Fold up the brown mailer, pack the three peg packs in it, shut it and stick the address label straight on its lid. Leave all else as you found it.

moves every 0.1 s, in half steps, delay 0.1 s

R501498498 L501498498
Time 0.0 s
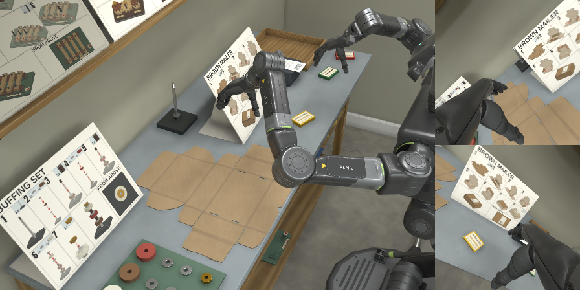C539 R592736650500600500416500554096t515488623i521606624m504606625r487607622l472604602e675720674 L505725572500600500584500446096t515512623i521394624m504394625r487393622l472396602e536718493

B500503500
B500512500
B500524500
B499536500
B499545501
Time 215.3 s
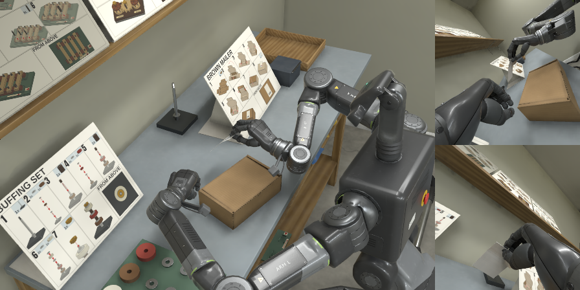C539 R499743561422542547470410532000t514544622i520553625m503554623r488547620l473553610e572725601 L467758515514587548476550417002t515462624i521445625m504444625r488444622l472442609e494743411

hold
B497503498
B490510490
B480520480
B471530471
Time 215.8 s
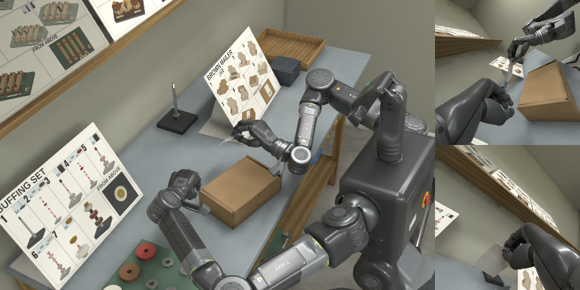C539 R501743560424542549471410533000t514544622i520553625m503554623r488547620l473553610e574725599 L468758515515587547474550417002t515462624i521445625m504444625r488444622l472442609e494743409

B464538465
B461542462
B461542461
B463540463
B468534468
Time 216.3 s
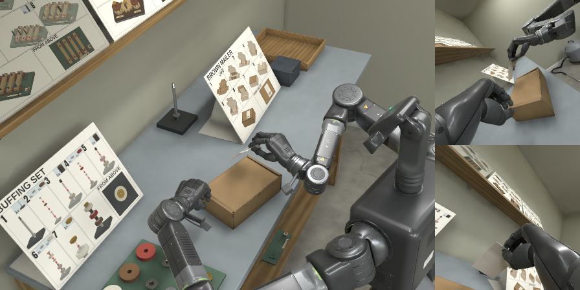C539 R514743543431542559476410536000t514544622i520553625m503554623r488547620l473553610e590725575 L476758503521586546463550422002t515462624i521445625m504444625r488444622l472442609e487743397

B476525475
B486514486
hold
hold
Ri499477487m502488492
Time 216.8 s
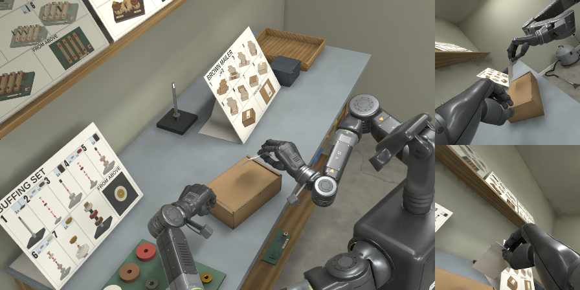C539 R520743536434542563478410537000t514544622i520553625m503554623r488547620l473553610e600725561 L479758499524587544458550424002t515462624i521445625m504444625r488444622l472442609e482743391

hold
hold
hold
hold
hold
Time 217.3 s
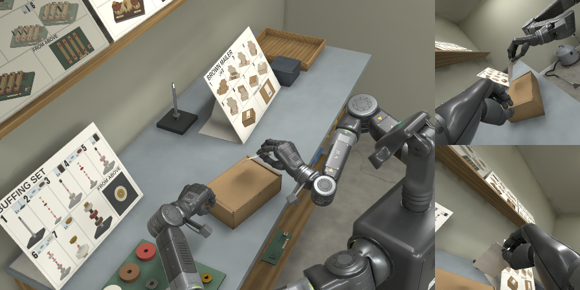C539 R519743536434542563478410537000t515544622i521553624m502553623r488547620l473553610e599725561 L478758499524587544459550424002t515462624i521445625m504444625r488444622l472442609e482743391

R492508503504500497500 L510500546496498503500t500499500i500501500m500501500r500502500l500502500
R480518503505498494500e493520496 L516502590494496503500t500496500i500504500m500505500r500505500l500505500
R475522505505498494500e494534499 L520504612494494503500i500504500
R477522506505498494500e496540500 L519504611494494503500t500498500i500502500m501500500l501503500
R480518503507498495500e496534498 L520504609493494505500t501490497i500506498m500502499
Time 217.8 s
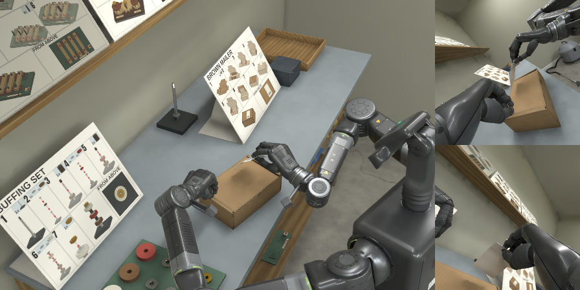C539 R515747537436542564474410534000t515544622i521553624m502553623r488547620l473553610e598729560 L481760517521589541460546421000t515459624i521447626m504448625r488448622l472446609e479744404

R484512501506498497500e496524498 L519502602493494505500t502477490i499513495m500506497
R488508501504498497500e498512499 L513498566t504466481i498519491m500510495
R493508501 L506498523t504474487i498516493m501507497
L503496499502498501500t503484493i498512495m501503499
Lt502494497i500507497m500501500
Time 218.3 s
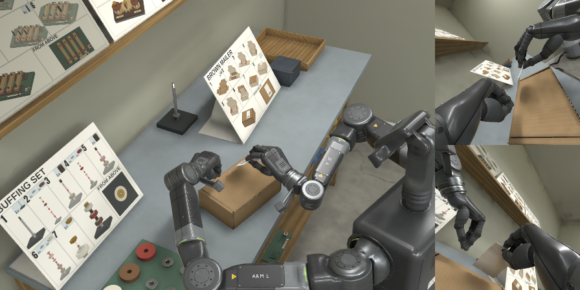C539 R511750538436542564471409530000t515544622i521553624m502553623r488547620l473553610e597735560 L483760534518591538461542418000t513452622i519447626m504450624r488449622l473447609e478743423

L503498499t501502500i503504499m499499500
R504498502500500500500 Lt501503500i501503499
hold
hold
R507522495e504536500
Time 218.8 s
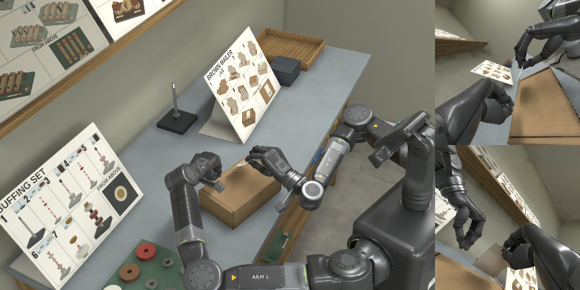C539 R511750538436542564471409530000t515544622i521553624m502553623r488547620l473553610e597735560 L483761534518591538461542418000t514457623i521447626m503449625r488449622l473447609e478743423

R512546490e508572497 Li500502500
R516558486e513590496
R517552484e515584492 Lm501501500
R516546486e512564490 Li500502499
R514538490e511548492 Lt500498500
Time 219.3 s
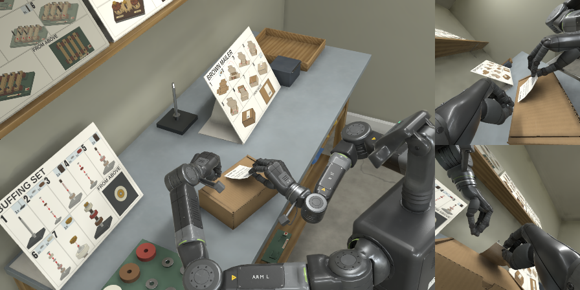C539 R514762535436542564471409531000t515544622i521553624m502553623r488547620l473553610e599751559 L483761534518591538461542418000t514457623i522448626m504449625r488449622l473447609e478743423

R510522494e507528495
Re503510499
Rt501523489i498476487m503488493 Lt501498499
hold
L505498503
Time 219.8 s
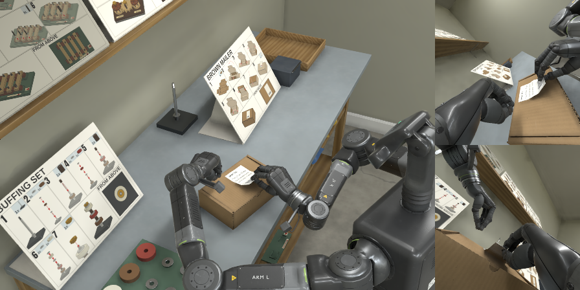C539 R515767534436542565471409530000t515544622i521553625m507553623r488547620l473553610e601757558 L483761534518591538461542418000t514457623i522448626m504449625r488449622l473447609e478743423

Rm497492496 L525504522497494501500
L545510544494490503500
L555512554493488505500i499502499
Rt502524488i498477486m499490494 L556516552494488503500e505484543
L551528545494488503500e505486539
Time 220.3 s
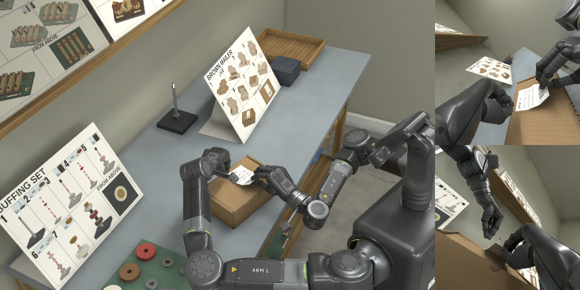C539 R515766534436542565471409530000t515543623i521552625m505553623r488547620l473553610e601757558 L492763542514593535466538414000t514457623i522448626m504449625r488449622l473447609e478742429

L541538537494490503500e507492535
L525532522
L511520508
L503516499500498500500
L504520497t502486495i499510497m500504498
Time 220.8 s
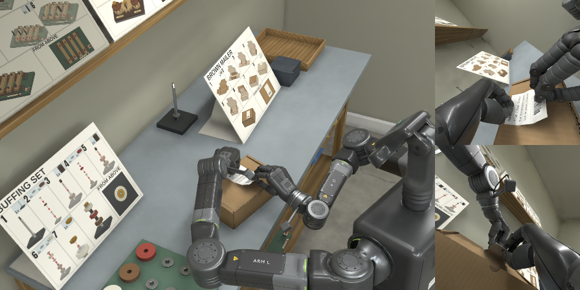C539 R515766534436542565471409530000t515543623i521552624m504553623r488547620l473553610e601757557 L498770549510594533471535411000t514456622i521447626m504449625r488449622l473447609e480740435

Lt504474487i498517492m501508496
Lt505469482i498521490m501510495
L511516492
L517514484
L522516480i498520490
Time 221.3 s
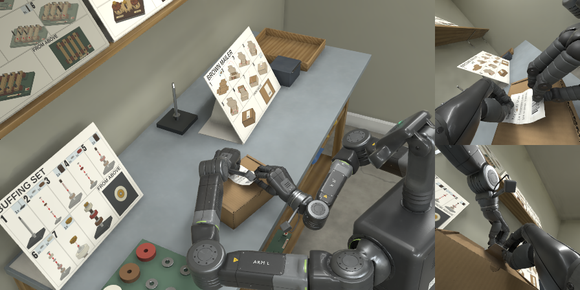C539 R515767534436542565471409530000t515543623i521552624m504553623r488547620l473553610e601757557 L499771548510594534472535411000t513450621i521448626m504449624r488449622l473447609e480741435

L520516479t507472483i498521489
L520514479
L520514479
L515514485t505476486i498517492m500510496
Lt503484491i498514494m500507497
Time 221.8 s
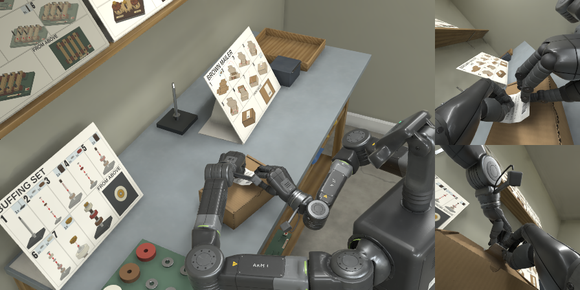C539 R515767534436542565471409530000t515543623i521552624m504553623r488547620l473553610e601757557 L503771544510593534472536411000t514449621i522448626m504448625r488449622l473447609e479740431

Lt503492495i500510497m500504499
Lt502500499i502506499m501502500
Rt502519492i498482491m501492496 Lt500507501i500502500m500500501
Rt501506498i499494498m500497499 L509516496
Rt500499500i500501500m500501500r500501500l500501500 Li500501500
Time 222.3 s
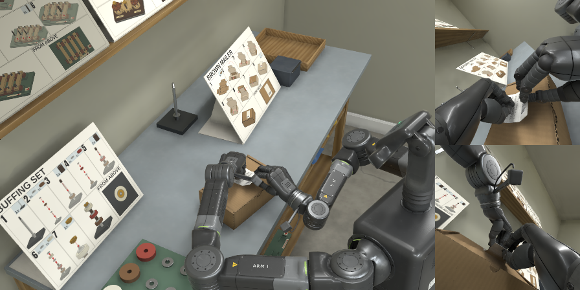C539 R515766534436542565471409530000t515543623i521552624m505553623r488547620l473553610e601757557 L503771544510593534472536411000t513454621i523448626m503449625r488449622l473447609e479740430

Rt500499500i500501500l500502500 Lt501496499i499504499m501501500
Rt500498500i500502500m500502500r500502500l500503500 Lt503482492i498512494m501505497
Rt500498500i500502500m500502500r500503500l500503500 Lt505470483i497520490m501509495
Rt500496500i500504500m500504500r500504500l500504500 Lt506471483i497519490m501510495
R503498499t500496500i500503500m500502500r500504500 Lt506473484m502509496
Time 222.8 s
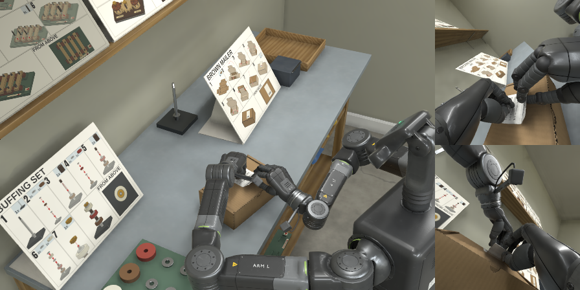C539 R515767534436542564471409530002t515539623i521555625m504556623r488551621l473557610e601757558 L504771544510593534472535411000t512449620i521450625m502449624r488449622l473447609e479740430

Rm500500499r500502500 Li499518490
Rt500500499m500499500
Rr500499500 Lt508474485i499519490m503511495
R503492499
R503488499t500502500 Lt505482489i499514493m502509496
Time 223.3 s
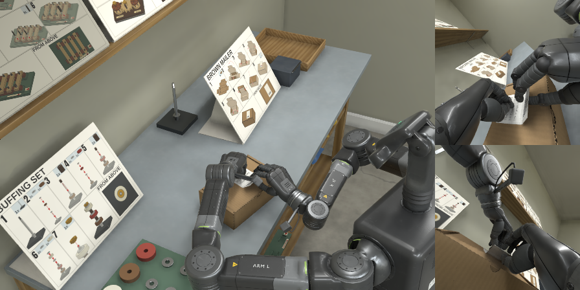C539 R515767534436542564471409530007t515535623i521558625m504557623r488553621l473559610e601757557 L503771544510593534472535411000t513447620i521451625m503448625r488449622l473447609e479740430

Rt500503499 Lt503489493i499509496m500507497
R505494498t500505499 Lt502497497i502505499m500505499
R513496489t500506498e505516498 L503514499t503504500i505499501m500502500
R523496478t500506498e510534494 Lt501507501i502497501m501501501
R536490465t500507498e514548487 Lt500506501m500500501
